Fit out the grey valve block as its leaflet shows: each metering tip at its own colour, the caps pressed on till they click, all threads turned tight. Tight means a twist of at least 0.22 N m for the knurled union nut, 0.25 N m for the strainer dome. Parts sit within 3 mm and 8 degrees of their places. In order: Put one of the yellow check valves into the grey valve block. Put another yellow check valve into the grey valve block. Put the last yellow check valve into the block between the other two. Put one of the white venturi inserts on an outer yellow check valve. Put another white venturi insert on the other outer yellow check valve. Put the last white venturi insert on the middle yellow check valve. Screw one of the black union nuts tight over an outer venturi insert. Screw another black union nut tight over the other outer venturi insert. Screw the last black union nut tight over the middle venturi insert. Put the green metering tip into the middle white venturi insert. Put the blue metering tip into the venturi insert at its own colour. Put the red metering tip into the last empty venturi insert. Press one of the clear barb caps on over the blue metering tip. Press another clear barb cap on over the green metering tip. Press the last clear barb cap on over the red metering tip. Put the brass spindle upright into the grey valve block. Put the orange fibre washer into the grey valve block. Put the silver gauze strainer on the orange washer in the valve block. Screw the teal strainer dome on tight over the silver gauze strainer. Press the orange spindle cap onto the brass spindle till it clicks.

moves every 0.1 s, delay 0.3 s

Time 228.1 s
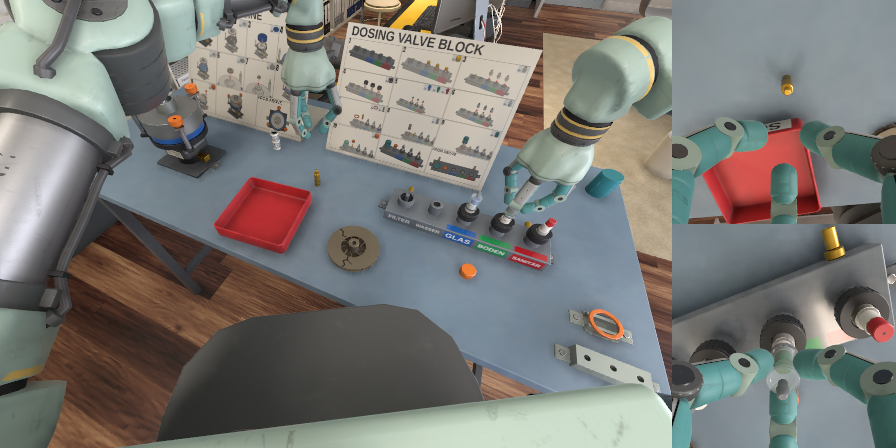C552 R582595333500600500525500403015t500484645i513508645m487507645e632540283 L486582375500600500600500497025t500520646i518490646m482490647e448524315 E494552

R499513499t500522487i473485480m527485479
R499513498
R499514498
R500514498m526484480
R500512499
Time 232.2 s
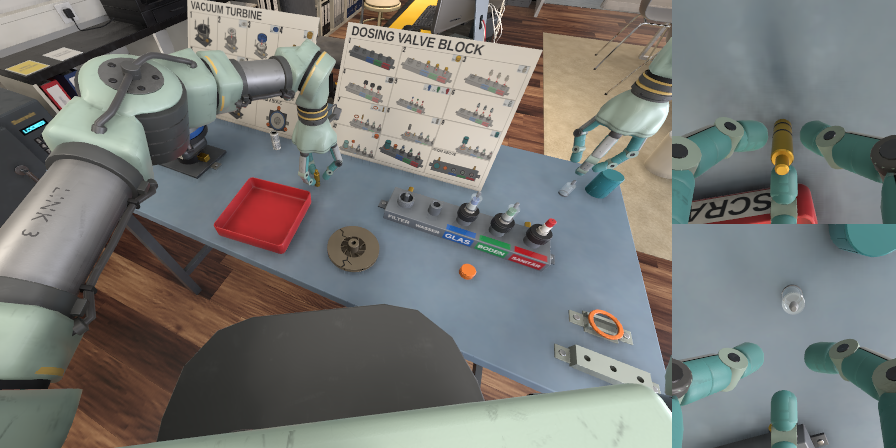C552 R633598364499600499525499403031t500477647i520512646m480512647e625539293 L487614374500600500600500497025t500520646i518490646m482490647e444542318 E494552

hold
hold
hold
R492496492
R484493485
R473489474
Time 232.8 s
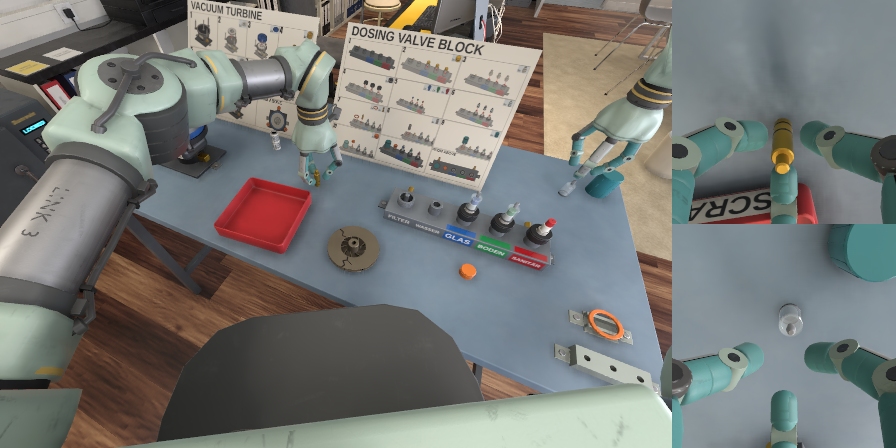C552 R635601366500600500525500403031t500477647i520512646m480512647e624541295 L487613374500600500600500498025t500520646i518490646m482490647e444542319 E494552

R464488467
R459491463
R460496464
R468503471500500500500
R478508480
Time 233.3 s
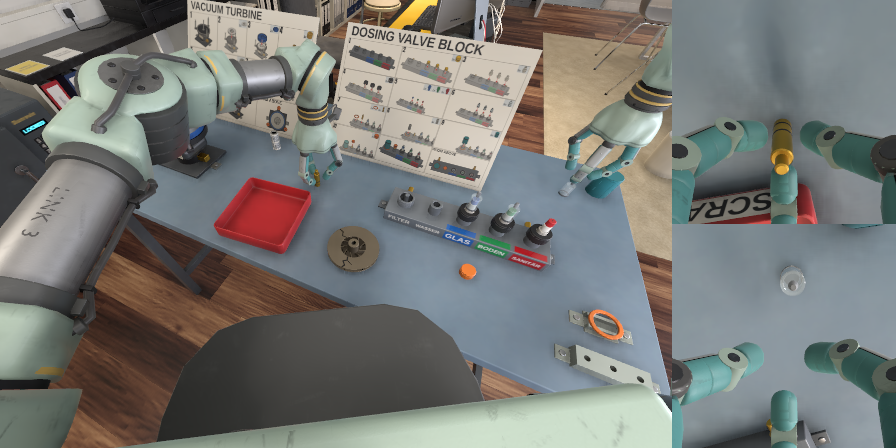C552 R627598359500600500525500403031t500477647i520512646m480512647e628541289 L487614374500600500600500497025t500520646i518490646m482490647e444542319 E494552

R488508489
R494505494
hold
hold
hold
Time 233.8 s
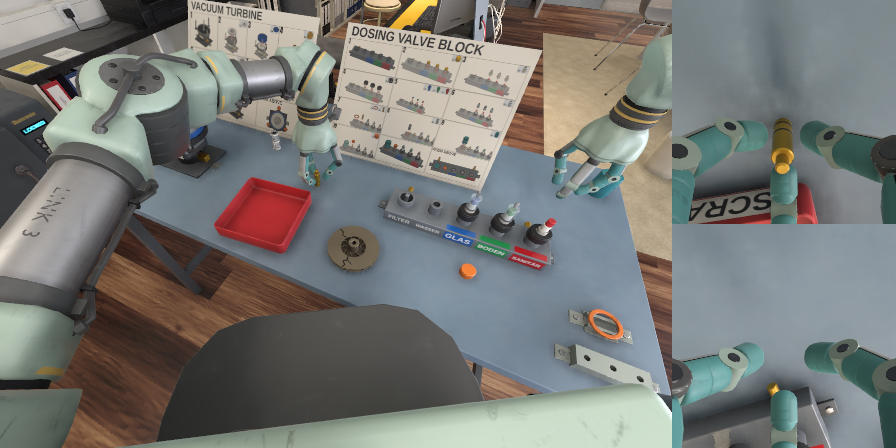C552 R617600350500600500525500403031t500477647i520512646m480512647e633543281 L487614374500600500600500498025t500520646i518490646m482490647e444542319 E494552

hold
R492497500500504500500
R484495501500509500500
R473493503500515500500
R467494504500519500500
R470498504500518500500
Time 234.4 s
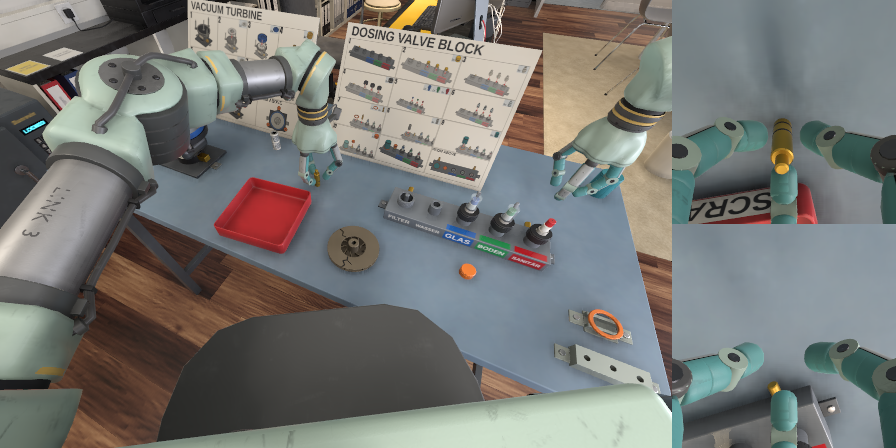C552 R616601350500600500524500403031t500477647i520512646m480512647e633543281 L487614374500600500600500497025t500520646i518490646m482490647e444542319 E494552

R477502502500515501500
R487503501
R493502499
R497500499500502500500
hold
